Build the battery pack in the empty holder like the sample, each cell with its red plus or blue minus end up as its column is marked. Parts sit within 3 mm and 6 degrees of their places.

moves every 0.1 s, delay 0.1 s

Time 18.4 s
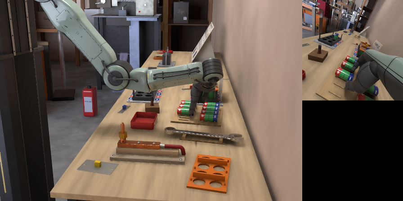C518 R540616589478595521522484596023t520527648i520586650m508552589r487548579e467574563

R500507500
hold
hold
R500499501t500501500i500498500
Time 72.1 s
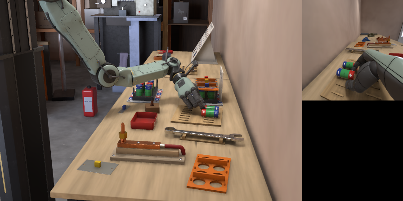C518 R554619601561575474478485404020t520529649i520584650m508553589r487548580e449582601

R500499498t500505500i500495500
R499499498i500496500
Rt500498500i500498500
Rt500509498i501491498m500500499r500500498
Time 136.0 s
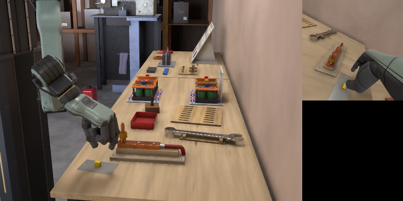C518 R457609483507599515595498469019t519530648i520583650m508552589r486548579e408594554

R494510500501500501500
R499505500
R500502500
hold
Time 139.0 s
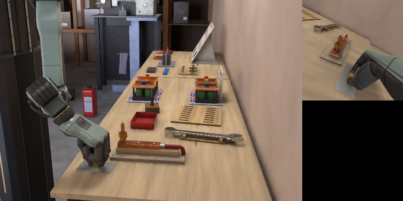C518 R455621484505599516596500471004t519539648i521571650m508553584r486548575e407595558

R505489499m500500496r500500497
R515482496499501502500m500500496r500501497
R530478492498503504500m500500496r500501497
R543476490497504506500
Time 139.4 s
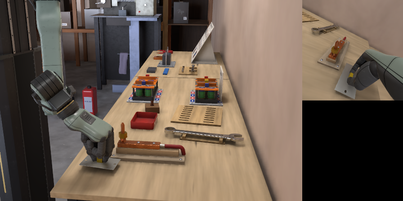C518 R464613481501599514595504468004t519539648i521571650m508553579r486549571e410594554

R552476489496504507500t502512497m500500497r500501497
R556476495495504506500
R556478507495503505500m500501498r500501498
R553480522496502504500
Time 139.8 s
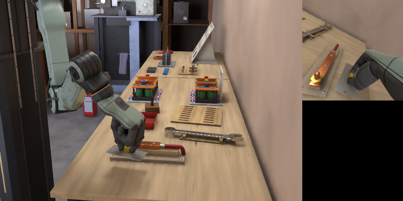C518 R485605480493599509592510463004t519539648i521571650m508553577r486550568e422590544

R549484534497501502500m500501499r500502499
R544487543497499501500
R538490549498498500500
R534491553499498499500
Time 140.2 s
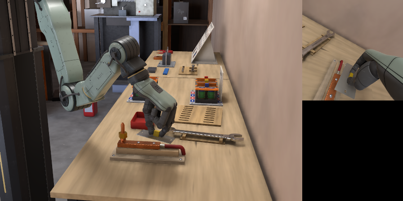C518 R507598500489599504592512463005t519539648i521571650m508554576r486552567e431589549

R530493555499498499500
R527494557500497499500
R524495558500497499500
R520496559500497498500
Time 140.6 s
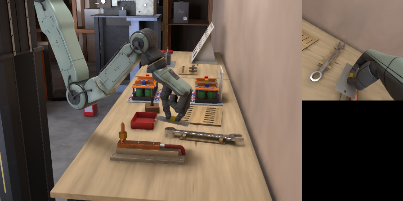C518 R519596525490599502594510467005t519539648i521571650m508554576r486552567e435590558

R516496561501497498500
R511497562502496499500
R507497563502496499500
R503498563502497499500
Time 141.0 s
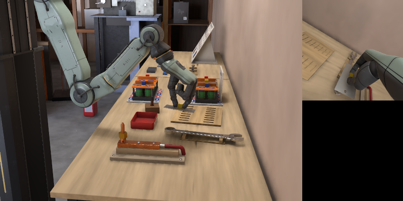C518 R524594553492600503596509472005t519539648i521571650m508554576r486552567e435591567

R498498563502496499500
R493499562502496499500
R490500561502496499500
R487501561503496499500
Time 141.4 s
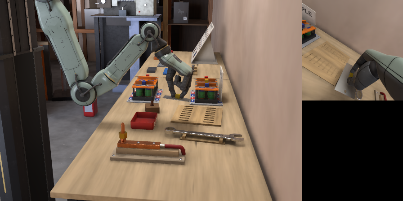C518 R522594580493600504597507477005t519539648i521571650m508554576r486552567e432593575

R485501561503496499500
R484500559503497499500
R483500559503497499500
R482501558503497499500
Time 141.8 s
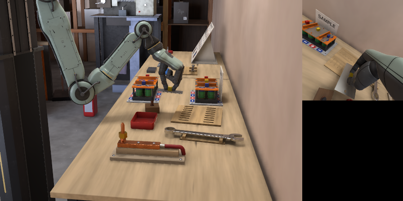C518 R516595604495600507598506482005t519539648i521571650m508554576r486552567e427593582

R482500558503497499500
R481500557504497499500
R480500557504498498500
R478499557503499498500
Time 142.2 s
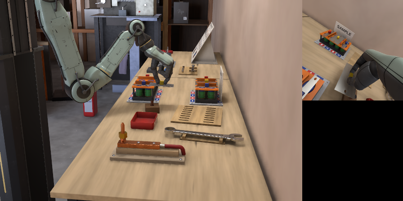C518 R508595630497599511599504485005t519539648i521571650m508554576r486552567e424593588

R476499556503499498500
R476500555503499498500
R475501555503499498500
R477502549503500499500
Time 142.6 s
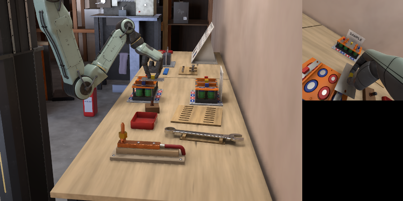C518 R498595655501599514599501486005t519539648i521571650m508554576r486552567e423592596

R482504538503500499500
R488506526
R493507515
R497507507
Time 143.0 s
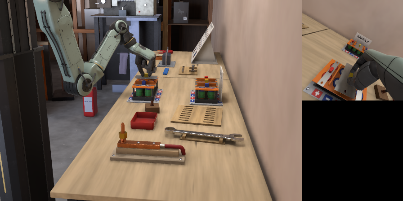C518 R492597668502599516599500486005t519539648i521571650m508554576r486552567e421592600

R499506502501500500500
R500505500
R500503500
hold
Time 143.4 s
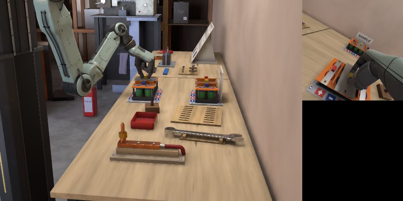C518 R492600669502599517599500486005t519539648i521571650m508554576r486552567e420592599

hold
R500500499501501500500
R500501499502503501500
R500502499502503501500
R500503499501503500500
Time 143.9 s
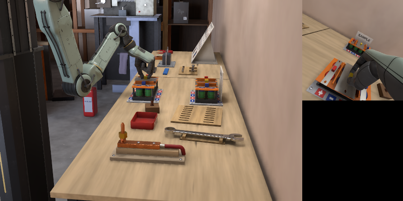C518 R492600669502598519599501483005t519539648i521571650m508554576r486552567e420592599

R500505499
R499506500
R499504500
hold
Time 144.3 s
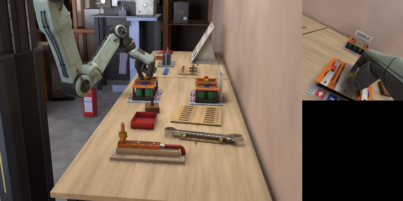C518 R492603668503598519598501481005t519539648i521571650m508554576r486552567e419592598

hold
Rt502509497i501491497
Rt501503499i501497499
Rt500499500i500501500
hold
Rt500499500i500501500
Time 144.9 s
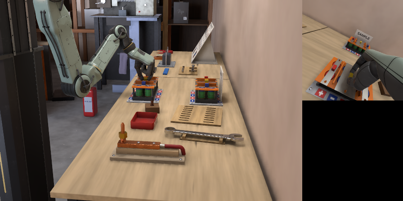C518 R492603668503598519598501482008t519537648i521573650m508554576r486552567e419592598

hold
Rt500497500i499503500
Rt500494500i499507500m500499503r500498503
Rt500491500i498510500m500499504r500497507
Rt500491500i498511500m500499509r500497508
Rt500495500i499507500m500500506r500498507
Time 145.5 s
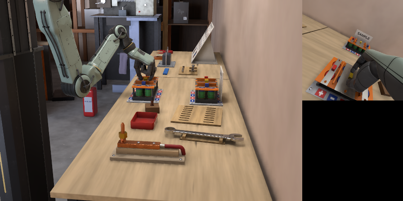C518 R492603668503598519598501482019t519529648i520581650m508553579r486549572e419592598

Rm500501505r500499505
Rm500500503
Rm499500503r500500502
R500499499
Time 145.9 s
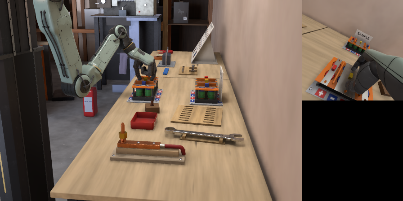C518 R492603668503598519598501482025t519526648i519587650m508553587r486548579e419592598

R500493499m500500502
R500484498m500500502
R497471495502500498500
R492461492503500496500m500500501
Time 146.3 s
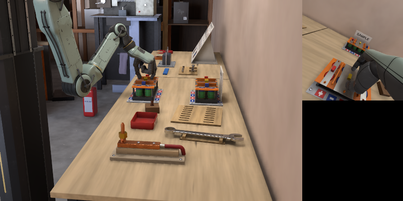C518 R491595667504598520598500481025t519526648i520587650m508553589r486548579e420592599

R486459488505500494500
R483462486507500492500
R486472488506500493500
R490481491504500495500
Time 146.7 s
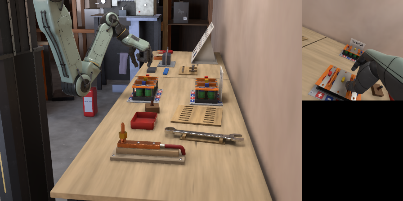C518 R486580663513595528598492481025t519526648i520587650m508553589r486548579e418593598

R495489495503500497500
R497494498
hold
hold
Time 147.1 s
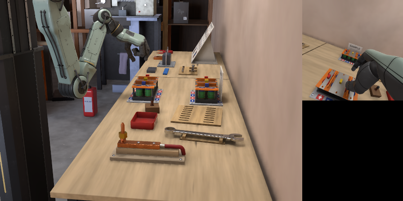C518 R484576661517594531597489481025t519526648i520587650m508553589r486548579e417593597

hold
hold
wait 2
R500500500500500499500
hold
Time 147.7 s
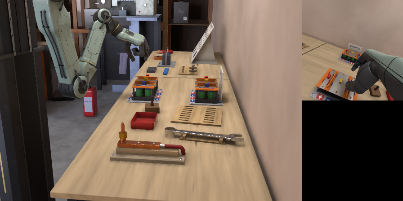C518 R484576661517594531597488481025t519526648i520587650m508553589r486548579e417593597

hold
hold
hold
hold
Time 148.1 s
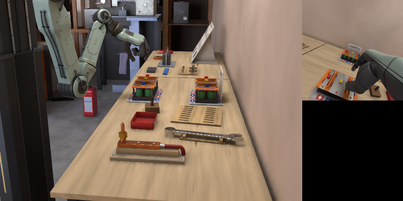C518 R484576661518593531597488481025t519526648i520587650m508553589r486548579e416593597

hold
hold
hold
hold
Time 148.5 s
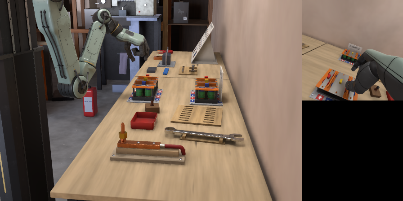C518 R484576661518593531597488481025t519526648i520587650m508553589r486548579e416593597

done
